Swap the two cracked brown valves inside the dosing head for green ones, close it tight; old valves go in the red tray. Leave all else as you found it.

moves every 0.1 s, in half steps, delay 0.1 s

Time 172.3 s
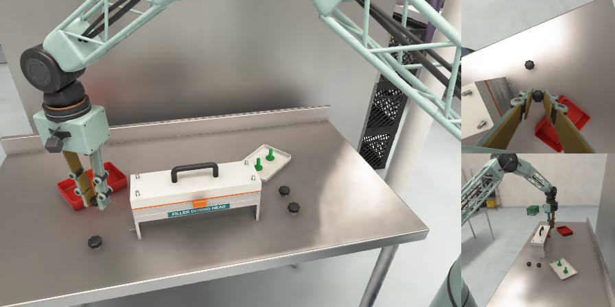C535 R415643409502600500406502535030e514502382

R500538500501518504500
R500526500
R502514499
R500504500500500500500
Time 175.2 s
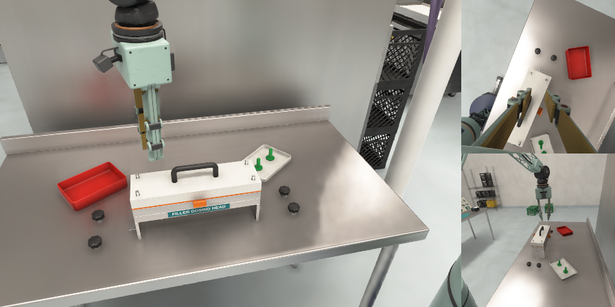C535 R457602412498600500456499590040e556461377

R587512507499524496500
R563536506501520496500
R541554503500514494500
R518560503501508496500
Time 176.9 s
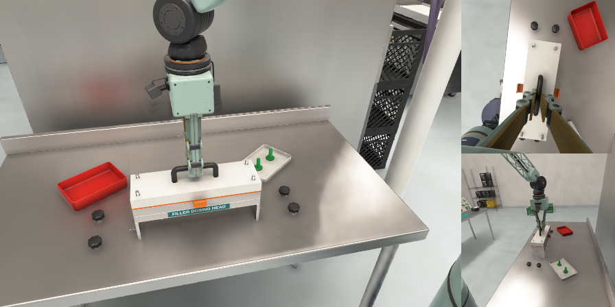C535 R478618414500600500477500597012e561458379

R500438500
R499430503
R495438516
R490454535
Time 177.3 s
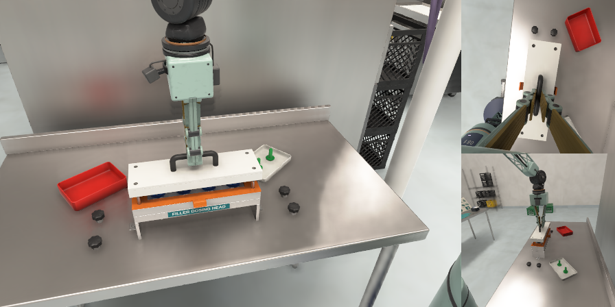C535 R478608414501600500477500597012e566455377

R481478563
R477494583
R471512598501500502500
R472522600
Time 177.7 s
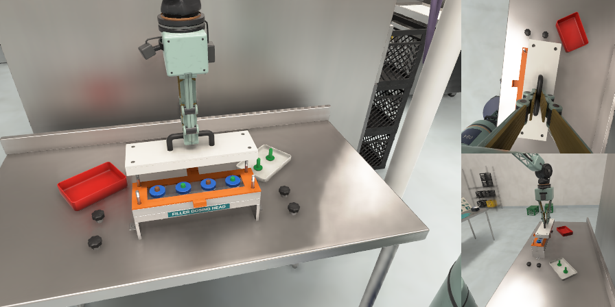C535 R474602426501600499477501597012e565457383

R474528599
R476536599
R475540597
R475544595
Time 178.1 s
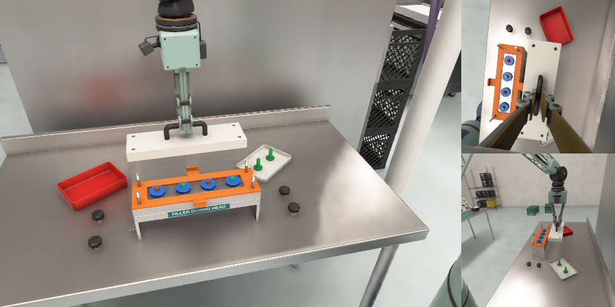C535 R469608447501600498477502597012e557466396

R475550590
R475554589
R477560583
R478564579
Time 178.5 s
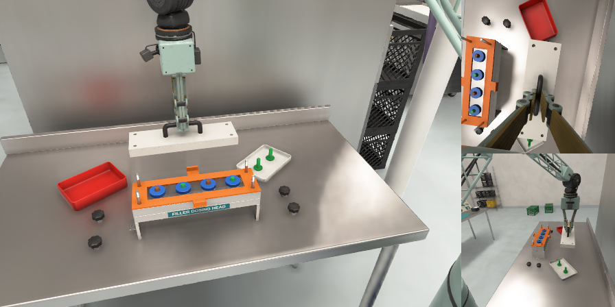C535 R463620466501600499477502597012e548479410

R481572570
R485574556
R490564535
R495548516
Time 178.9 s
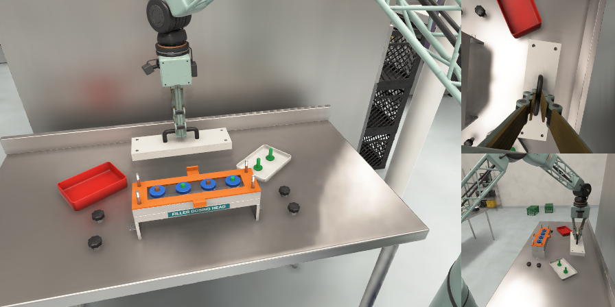C535 R459635481501600499477502597012e541492421

R499532503
R499522498
R499508498
hold
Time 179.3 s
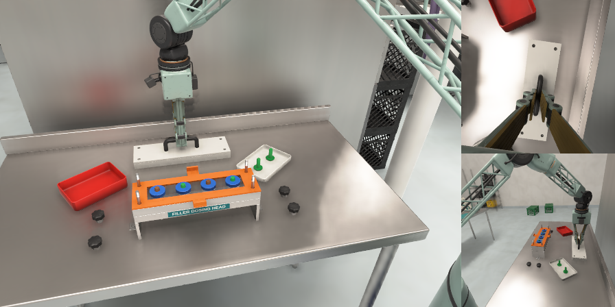C535 R459644484500600500477500597012e538496424

hold
R499504498500500500527
hold
hold
hold
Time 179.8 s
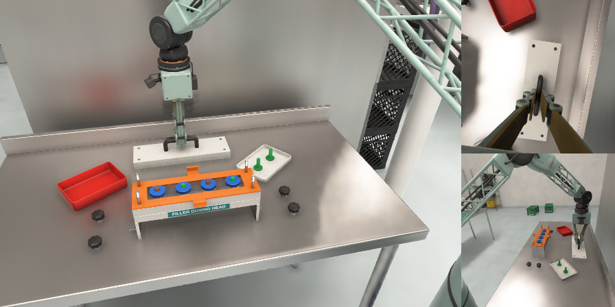C535 R458644484500600500477500597018e538497424

R502500499
hold
R500488500
R500468500
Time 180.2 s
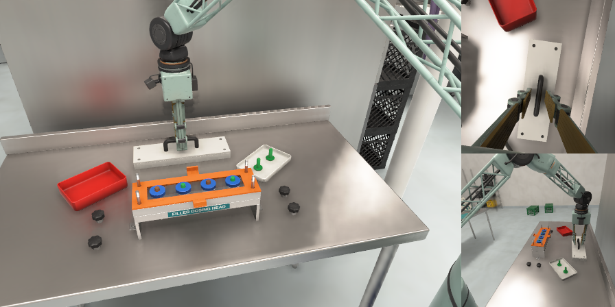C535 R459645483500600500477500597040e538497424

R501444497500500500511
R502430493
R504424475
R508428449
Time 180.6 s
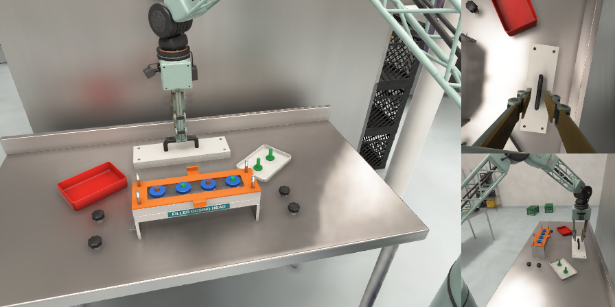C535 R459634483500600500477500597040e541492421

R514438422
R519452405
R522462396
R521472392
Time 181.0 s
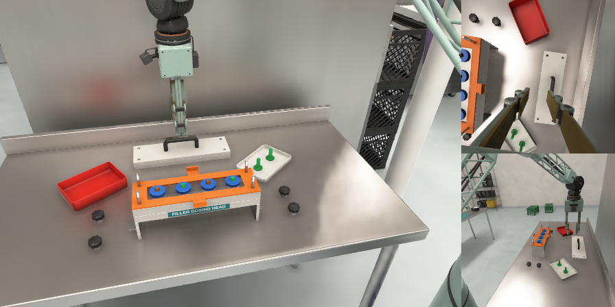C535 R462621468499600501477499597051e548479410

R522480389
R522484389
R522488389
R522490387
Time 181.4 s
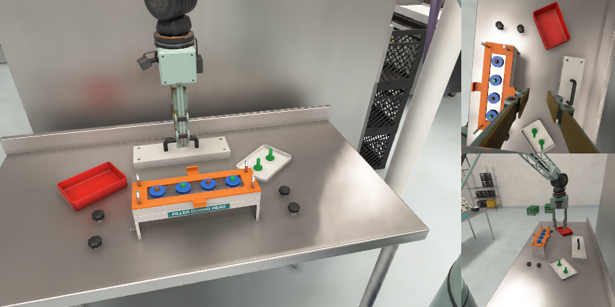C535 R466616445499600502477498597051e554468395

R522494389
R520496396
R517500412
R512502435
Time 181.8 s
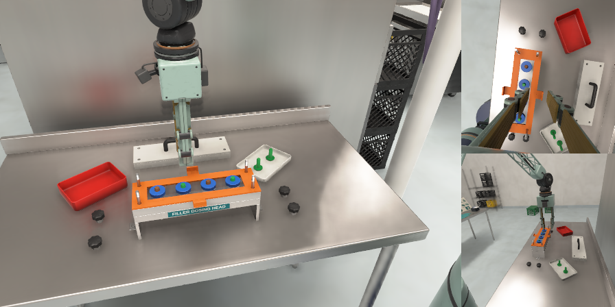C535 R471614422499600502477498597051e559460382

R508502461
R503500484
hold
hold
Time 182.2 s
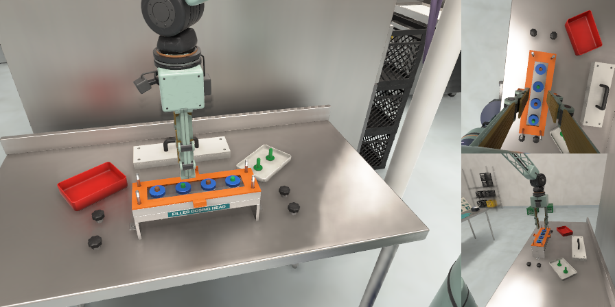C535 R473614412500600501477499597051e561458378

hold
hold
hold
hold
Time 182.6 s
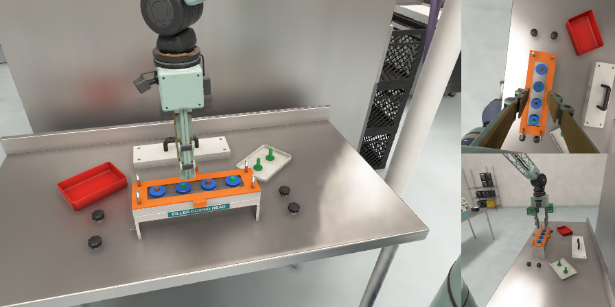C535 R473614412500600500477500597051e560459378

hold
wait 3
R521508506
R544518511
R559532514
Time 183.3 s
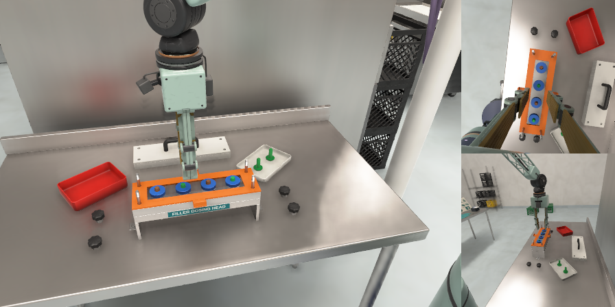C535 R475616413500600500477500597051e561458378

R557542513
R537544509
R516538503
R503530501
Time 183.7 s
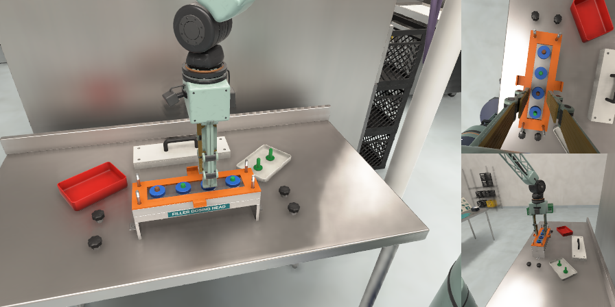C535 R485624415499600500477500597051e564457381

R500524500
R500512500
hold
hold
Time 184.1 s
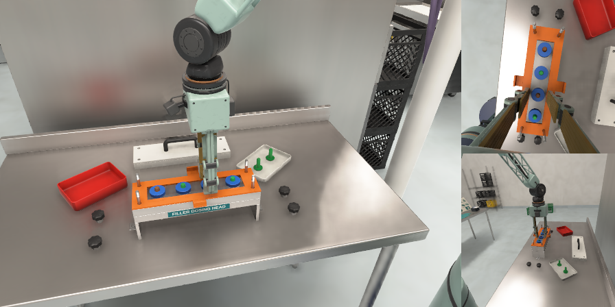C535 R485628415500600500477500597051e561459382

R499500498500500500460
R500500500500500500460
R500500500500500500460
hold
R500500500500500500460
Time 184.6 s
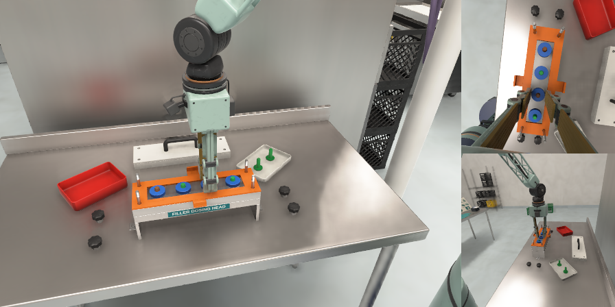C535 R485628415500600500477500597037e561459382

hold
hold
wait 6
R500480500
R500458500
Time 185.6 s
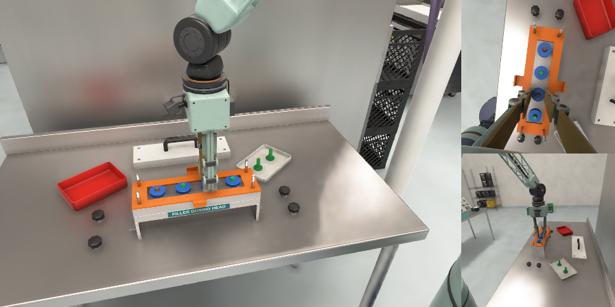C535 R485628415500600500477500597037e561459382

R501446502
R499450509
R497460528
R494472552
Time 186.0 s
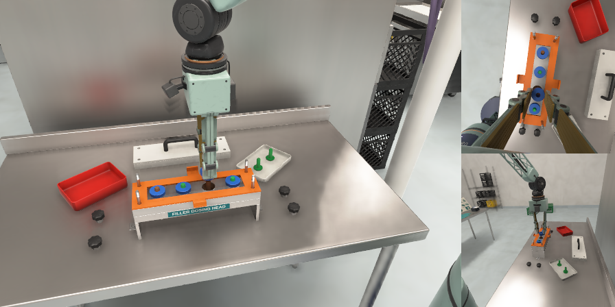C535 R485617417500600500477500597037e566456380

R489498582
R488516599
R489538601
R490554592
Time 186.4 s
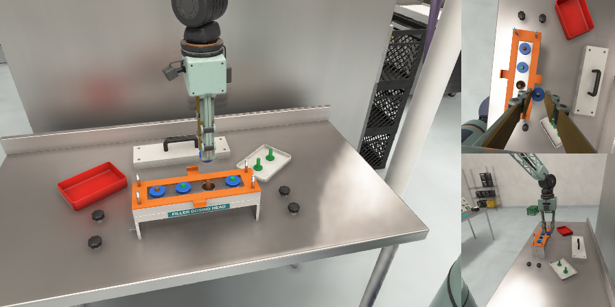C535 R483617434501600498477502597037e565459388

R491574581
R493586568
R495594548
R497594530
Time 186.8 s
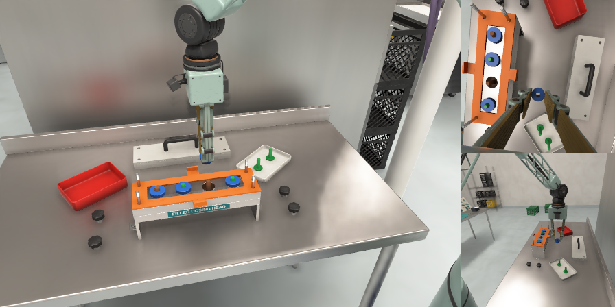C535 R481633450501600498477502597037e556469402

R499580515
R499560504
R500538500
R499528498
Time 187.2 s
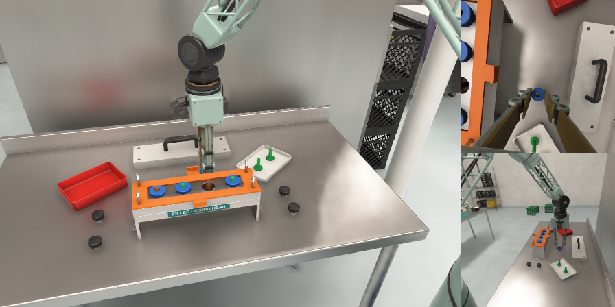C535 R481648453500600500477500597037e549477408

R501514497
hold
hold
R500504500500500500513
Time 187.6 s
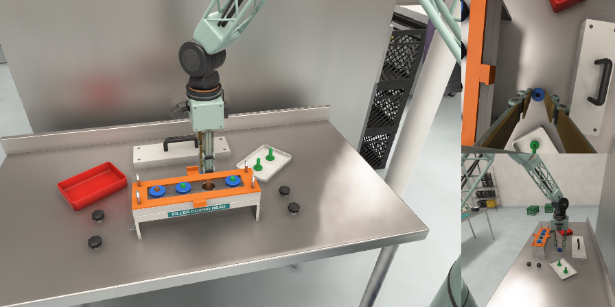C535 R481650453500600500477500597037e547479409

hold
hold
hold
hold
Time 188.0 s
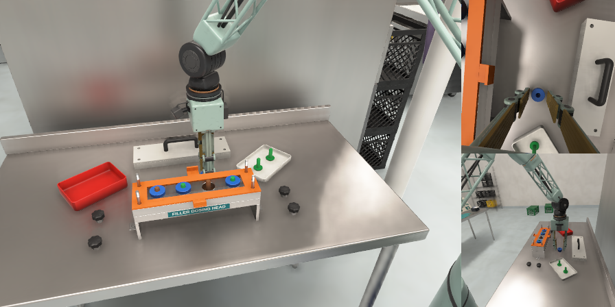C535 R481651453500600500477500597050e547479409

hold
R500488500
R500468500
R501440496500500500480
R502418487
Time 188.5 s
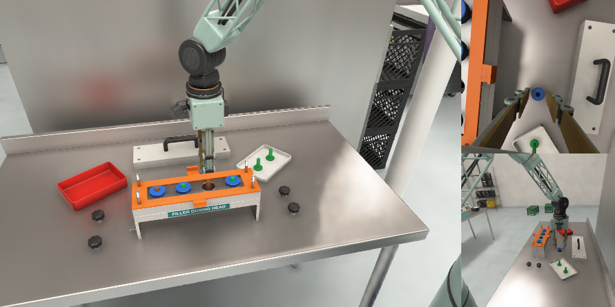C535 R481648453500600500477500597050e549477408

R504406473
R504406456
R506418437
R507434420
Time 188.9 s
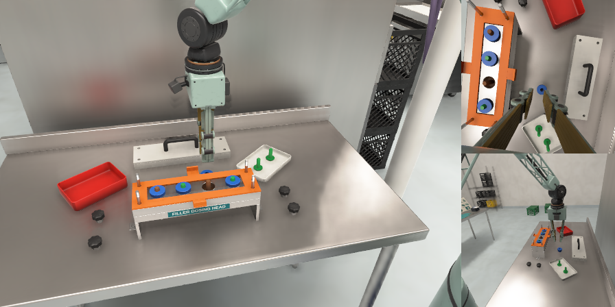C535 R482629448499600501477499597030e558467399

R509454406
R512474397497500497500
R512496401
R508516417
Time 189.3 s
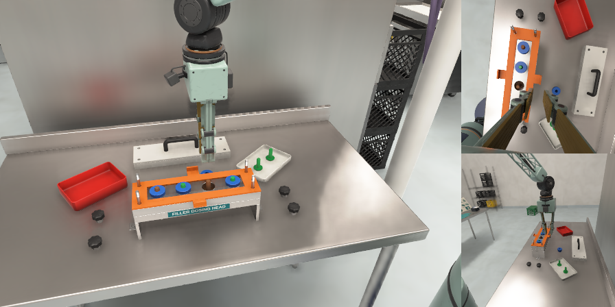C535 R484618429499600501477498597030e565458386

R506532441
R503538470
R501538489
R502532499
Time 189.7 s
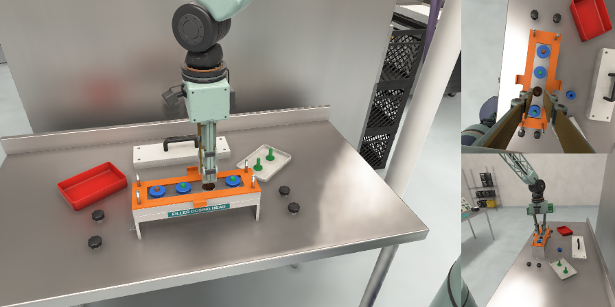C535 R485623415500600501477499597030e563457381

R502522499
hold
hold
hold
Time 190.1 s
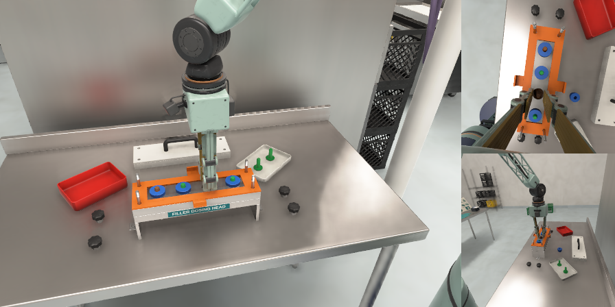C535 R485628415501600500477500597030e560459382

R500500500500500500470
hold
hold
hold
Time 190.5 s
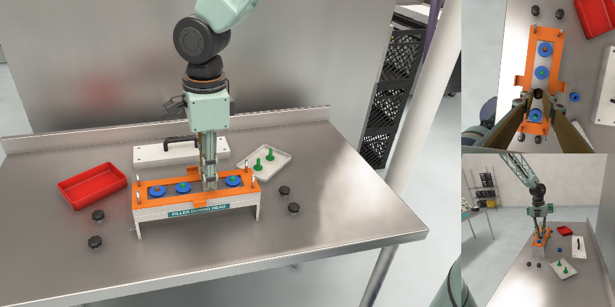C535 R485628415500600500477500597020e561459382

hold
hold
hold
hold
R500478500
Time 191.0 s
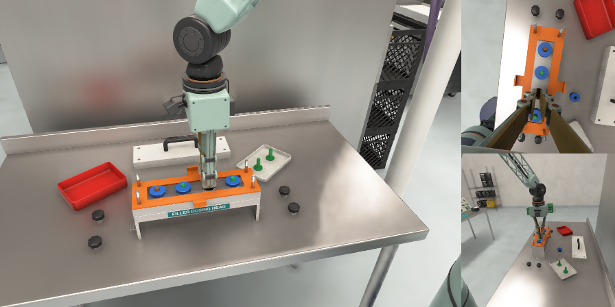C535 R485628415500600500477500597010e561459382

R500456500
R500438500
R495438504
R478442509
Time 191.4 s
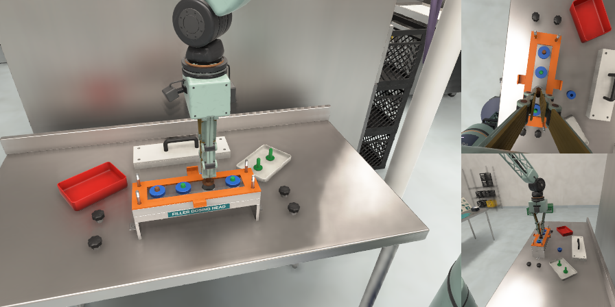C535 R485619415500600500477500597010e565456380

R459454516
R428472526
R406484533
R393498540
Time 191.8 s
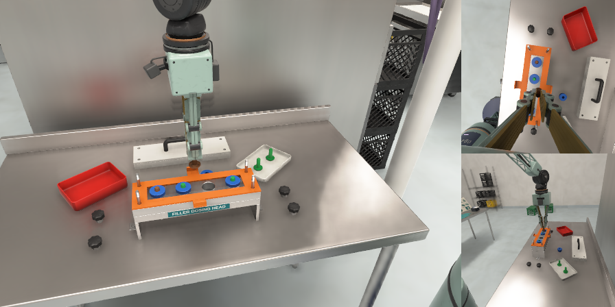C535 R474609419501600500477500597010e564457380

R393508540
R393516540
R393520540
R393524540
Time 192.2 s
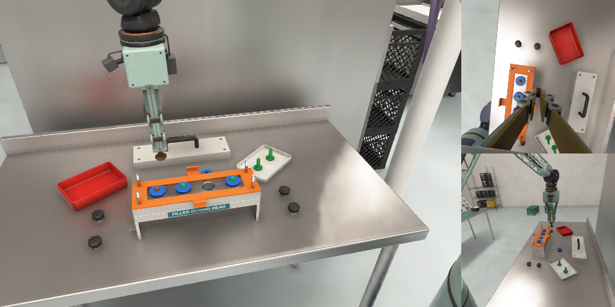C535 R452610428503600499477502597010e548469387

R393528540
R394534537
R396540537
R397546538
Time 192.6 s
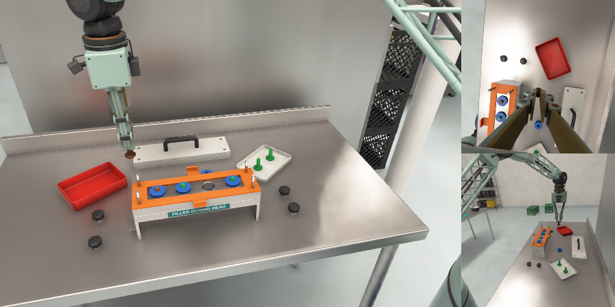C535 R430615436503600499477502597010e531486393

R401552537
R411560531
R424566525
R451562516
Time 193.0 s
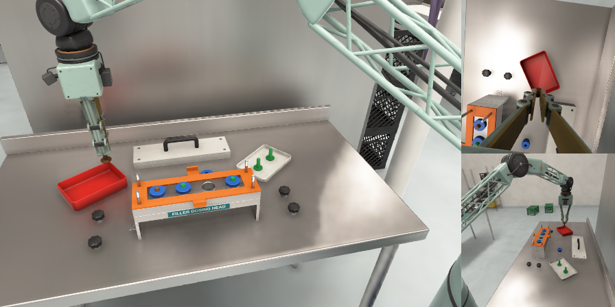C535 R411626443503600499477502597010e515508399

R475550508
R492526503
hold
hold
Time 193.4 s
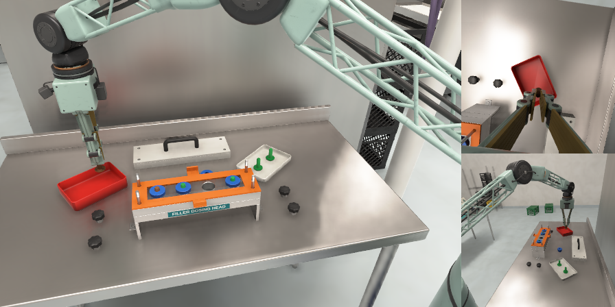C535 R406634445501600500477500597010e510517401

hold
hold
hold
R500520500
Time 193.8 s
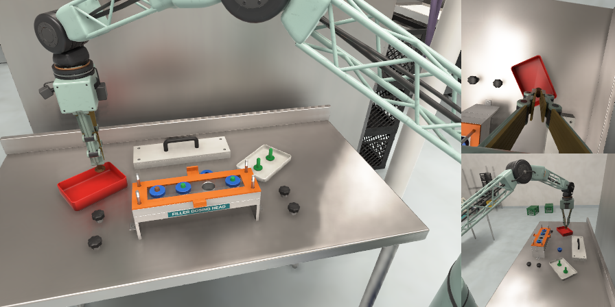C535 R406634445500600500477500597010e511516401

R500540500
R500552500
R500546500
R500538500
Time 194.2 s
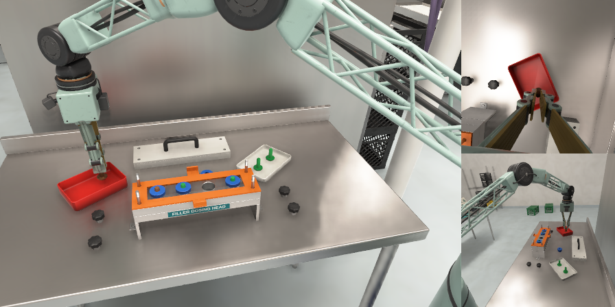C535 R406642445501600500477500597010e509519402

R500530500
R500514500
hold
hold
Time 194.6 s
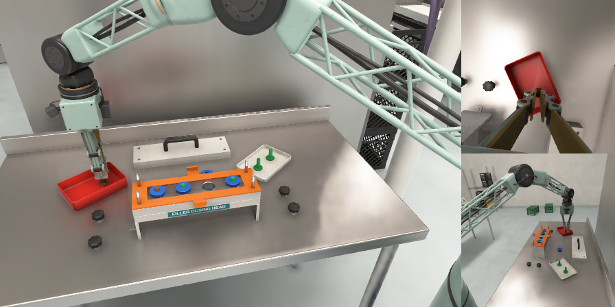C535 R406647445500600500477500597010e508521402

R499504498500500500516
hold
hold
R500504500
hold
